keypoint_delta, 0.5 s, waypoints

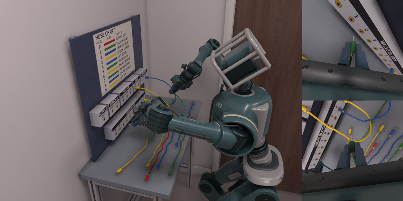R 95 573 1262, -51 77 38, 84 34 43, 13. L -121 681 1113, -62 70 35, -5 -49 87, 12. Base. Camera 1618, -2 44 90, 100 5 0

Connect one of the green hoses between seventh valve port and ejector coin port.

R447471653457469396419468397 L539534658539476559525469586 B500500500
